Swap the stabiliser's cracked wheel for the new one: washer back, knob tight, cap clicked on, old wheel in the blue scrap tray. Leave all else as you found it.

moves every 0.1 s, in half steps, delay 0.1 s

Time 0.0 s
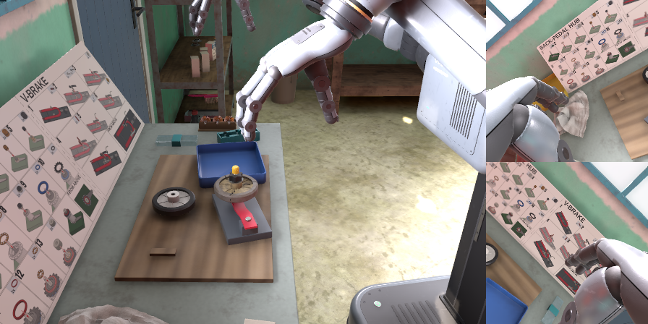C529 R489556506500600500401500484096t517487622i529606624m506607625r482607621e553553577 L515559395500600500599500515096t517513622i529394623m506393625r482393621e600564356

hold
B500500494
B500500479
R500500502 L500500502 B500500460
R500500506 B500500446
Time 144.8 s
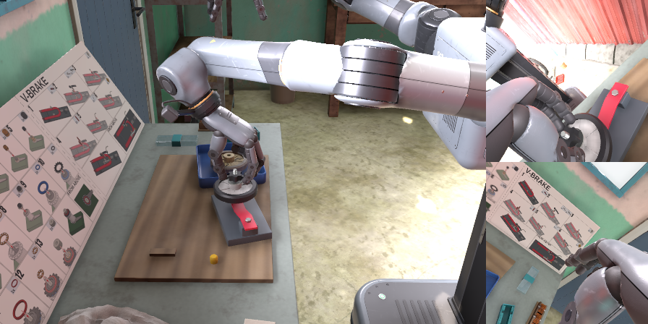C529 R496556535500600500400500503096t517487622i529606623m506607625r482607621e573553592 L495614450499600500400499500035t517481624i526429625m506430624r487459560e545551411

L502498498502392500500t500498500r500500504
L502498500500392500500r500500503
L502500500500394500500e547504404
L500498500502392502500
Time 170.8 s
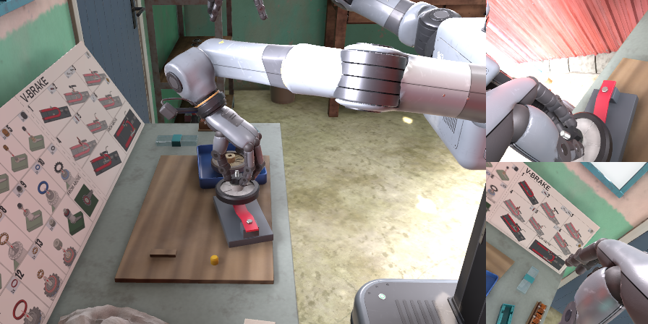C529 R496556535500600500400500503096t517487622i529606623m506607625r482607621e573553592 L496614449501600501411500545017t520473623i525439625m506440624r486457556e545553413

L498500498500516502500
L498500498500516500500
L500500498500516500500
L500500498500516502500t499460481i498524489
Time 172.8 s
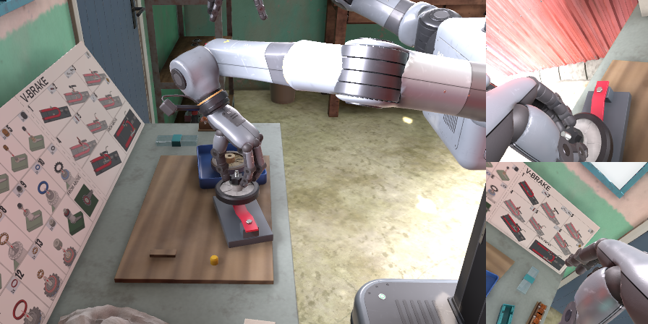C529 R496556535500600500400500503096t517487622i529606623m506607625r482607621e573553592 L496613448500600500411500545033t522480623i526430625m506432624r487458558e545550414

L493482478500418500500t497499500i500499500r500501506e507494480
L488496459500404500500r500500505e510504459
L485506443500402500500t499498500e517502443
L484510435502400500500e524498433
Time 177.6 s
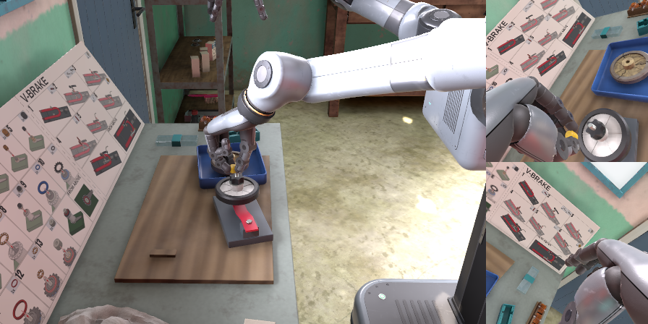C529 R496556535500600500400500503096t517487622i529606623m506607625r482607621e573553592 L495603446500600499586499449004t517466623i524444625m506447624r487458557e581531376

L503520516502490500500
L500522504500494500500
L500510500
hold
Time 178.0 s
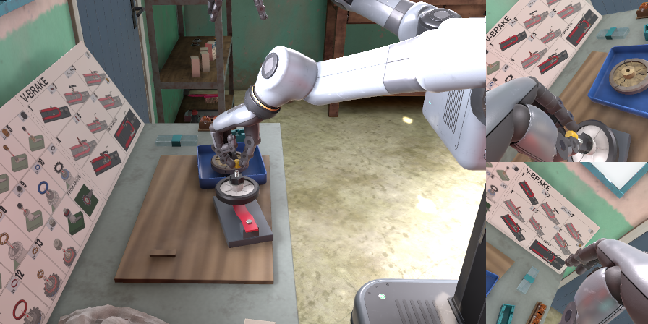C529 R496556535500600500400500503096t517487622i529606623m506607625r482607621e573553592 L496605449500600500590500455004t517466623i524444625m506447624r487458557e579532376

hold
L502502500
L500506500
L498512498
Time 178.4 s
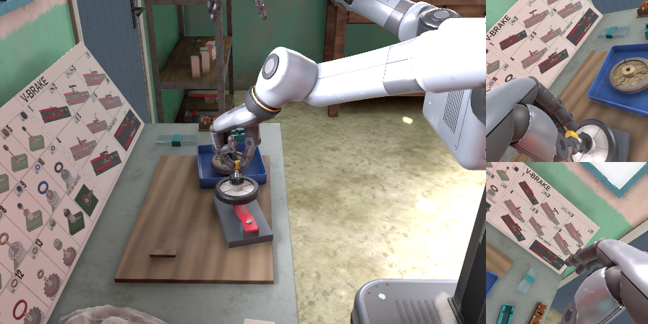C529 R496556535500600500400500503096t517487622i529606623m506607625r482607621e573553592 L496606449500600500590500456004t517466623i524444625m506447624r487458557e579532376

L498514498
L498512500
L500508500i499510496m500504498r500499499
hold
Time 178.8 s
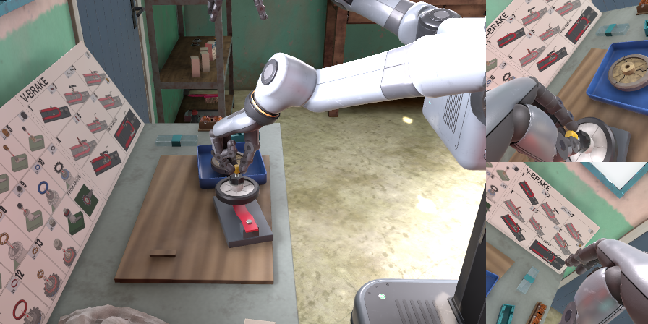C529 R496556535500600500400500503096t517487622i529606623m506607625r482607621e573553592 L495608449500600499590500456004t517466623i524444625m506447624r487458557e578533376

hold
hold
L500502500t501494498i500505498m500502499
L500504500t500501500i500501500m500501500
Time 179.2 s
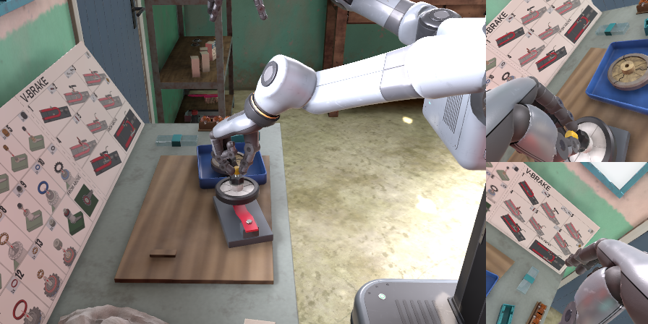C529 R496556535500600500400500503096t517487622i529606623m506607625r482607621e573553592 L495609449500600499590500456004t517466623i524444625m506446624r486457556e578533376

Li500499500m500499500
Lt500501500i500498500m500498500
Lt500501500i500498500m500497500
L500498500t500502500i500497500m500497500
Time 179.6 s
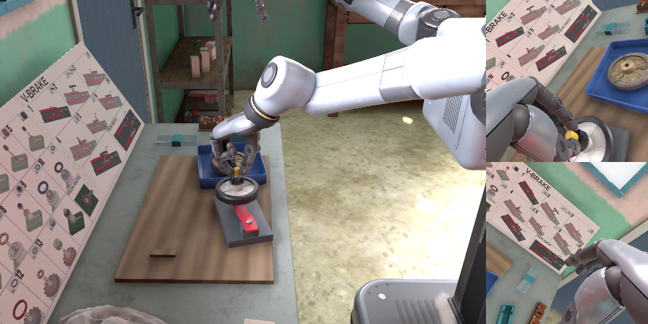C529 R496556535500600500400500503096t517487622i529606623m506607625r482607621e573553592 L495609449500600499590500456008t516468624i524442625m506445624r486457556e578533376

L498484498t500505500i501492500m500490500r500502504
L496472498t500504500i501494500r500501505
L498478498t500501500m500494500r500501505
Lr500501506
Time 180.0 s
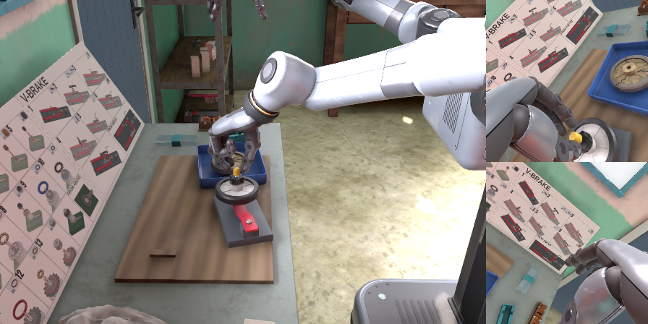C529 R496556535500600500400500503096t517487622i529606623m506607625r482607621e573553592 L495606449500600500590500456020t516472624i525435625m506436624r487458560e579532376

hold
Lr500501504
hold
hold
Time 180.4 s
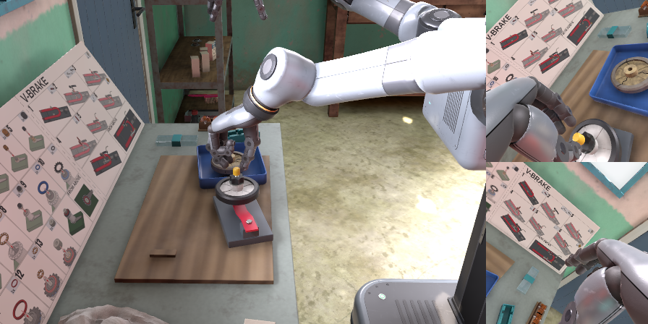C529 R496556535500600500400500503096t517487622i529606623m506607625r482607621e573553592 L495606448500600500590500456020t517471624i525435625m506435624r487460566e579532376

Lt500495500i499507499m500504500r500500501
L500504500
Lt500495500m500504500
L500504500t500495500i500504500m500504500
Lt500496500i500504500m500504500
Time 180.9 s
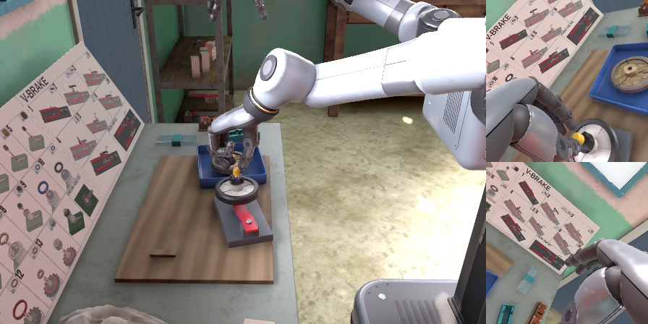C529 R496556535500600500400500503096t517487622i529606623m506607625r482607621e573553592 L495606449500600499590500456009t517466624i525442624m506439624r487460567e579533376

L500504500t500496500m500504500
L500506500t500495500i500504500m500505500
L500508500t500495500i500504500m500504500
L500510500t500501500m500505500
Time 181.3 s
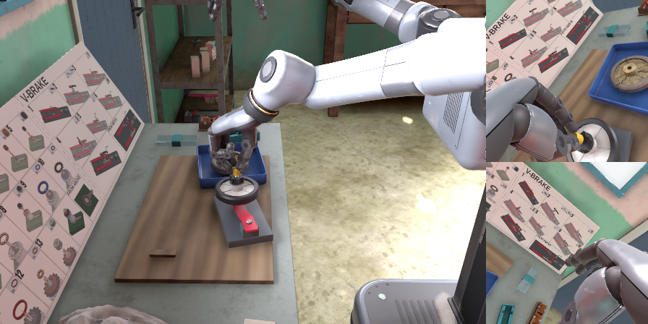C529 R496556535500600500400500503096t517487622i529606623m506607625r482607621e573553592 L495607449500600500590500456000t516462624i524446625m506445624r487460567e578533376

L500516500t501493498i500502499m500502499
L500520500r500500499
L500522498r500500498
L498528498i500502499
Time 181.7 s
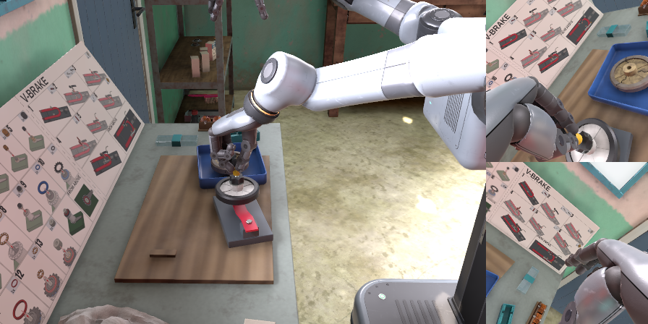C529 R497556535500600500400500503096t517487622i529606623m506607625r482607621e573553592 L495607449499600500590500456000t516461624i524446624m506448623r487460566e578533376

L498532498t502494498r500500498
L498536498
L496540498
L496542498
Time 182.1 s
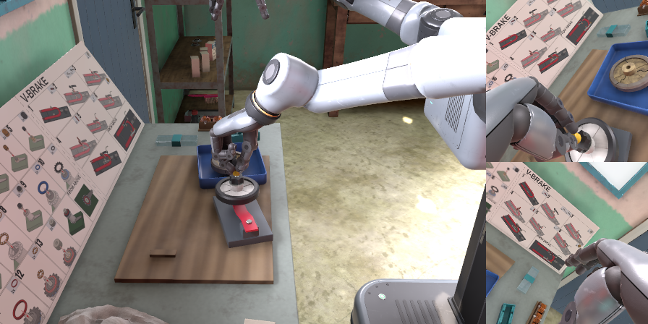C529 R498556535499600500400499503096t517487622i529606623m506607625r482607621e573553592 L495608449498600500590501456000t515461623i524446624m506447623r487460564e578534376

L494504500500500498500
hold
L494508500
hold
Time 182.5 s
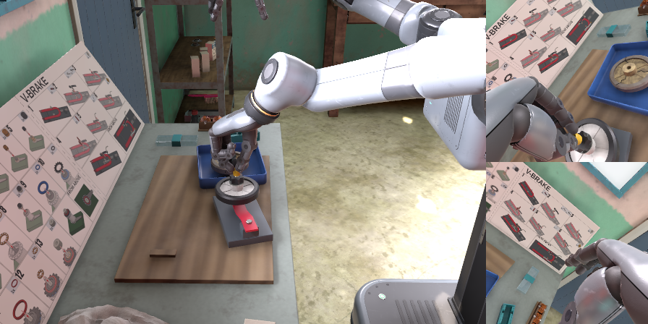C529 R496556535500600500400500503096t517487622i529606623m506607625r482607621e573553592 L495608449499600500590501455000t515462624i524448624m506447623r487460564e578534376

hold
Lt502491497
L498506500500500498500i500502499m500501499r500500499
L498496500t502493498i500501500m500500499
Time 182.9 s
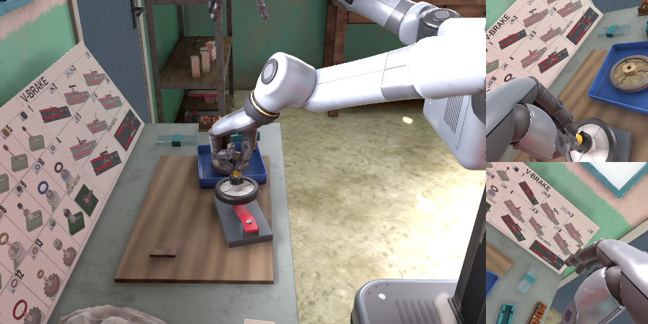C529 R497556535500600500400500503096t517487622i529606623m506607625r482607621e573553592 L495608449500600500590500455000t515461623i524447624m506447623r487460564e578534376

R496502500 L498480498t502493498
R498502500 L498466498t502492498i500503499
L500462500t502493498m500502500
L502474500t502493497i500504498
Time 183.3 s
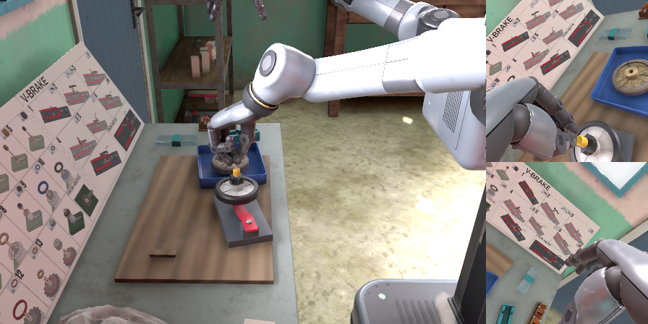C529 R496556535500600500400500503096t517487622i529606623m506607625r482607621e573553592 L495602449500600500589500455000t516457622i524447624m506447623r487460563e580532376

Lt502492497m500503499r500500499
Lt502491496i500505498m500503498
Lt502490496m500503498
L500498500
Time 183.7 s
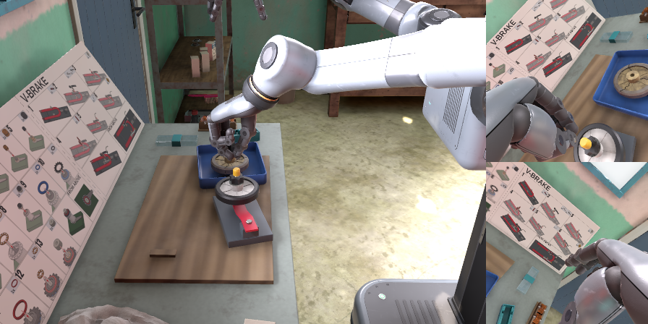C529 R496556535500600500400500503096t517487622i529606623m506607625r482607621e573553592 L495601449500600500590500455000t516456622i524447624m506448623r487460562e580532376

L506482496t501500500i500498500m500496501r500500501
L512468495t501517502i501485501m500483502r500500503
L514466495t500529502i502480501m500475502r500500504
L510470495t500528501i502477500m500477501
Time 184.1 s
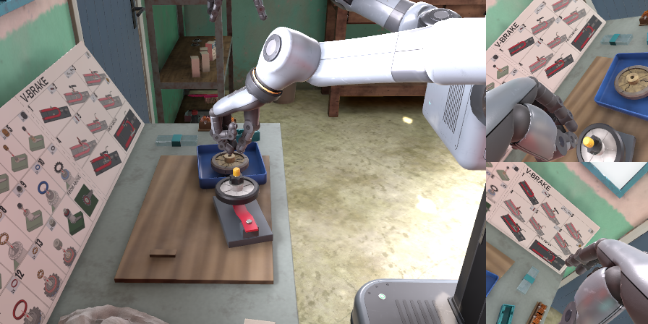C529 R496556535500600500400500503096t517487622i529606623m506607625r482607621e573553592 L497595448500600500590500455018t517469624i525435625m506434624r487460565e583532374

L504484498r500500502
Li501492500
hold
L500498500
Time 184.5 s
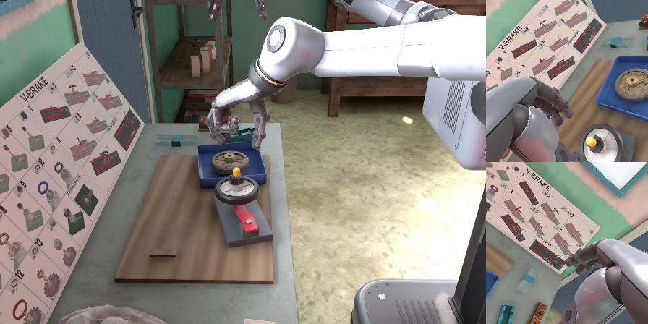C529 R496556535500600500400500503096t517487622i529606623m506607625r482607621e573553592 L497593447500600500590500455050t517486623i527420625m506420625r487460567e584532374

hold
hold
hold
hold
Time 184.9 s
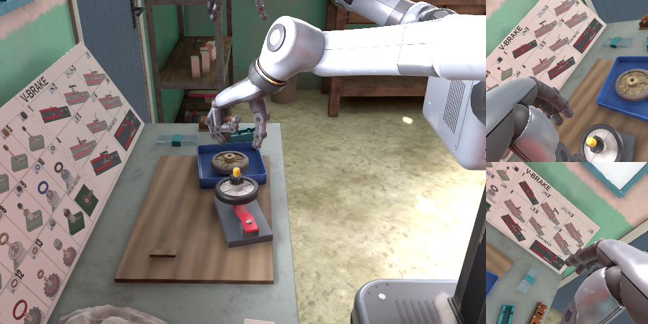C529 R496556535500600500400500503096t517487622i529606623m506607625r482607621e573553592 L497593447500600500590500455051t517487623i527420625m506420625r487460567e584531374

hold
hold
hold
hold
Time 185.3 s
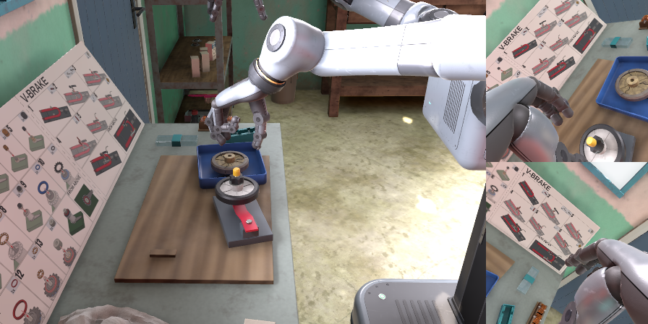C529 R496556535500600500400500503096t517487622i529606623m506607625r482607621e573553592 L497593447500600500590500455051t517487623i527420625m506420625r487460567e584531374

hold
hold
hold
hold
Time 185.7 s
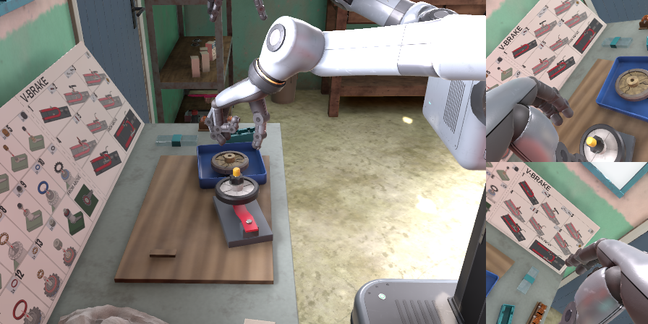C529 R496556535500600500400500503096t517487622i529606623m506607625r482607621e573553592 L497593447500600500590500455051t517487623i527420625m506420625r487460567e584532374

done
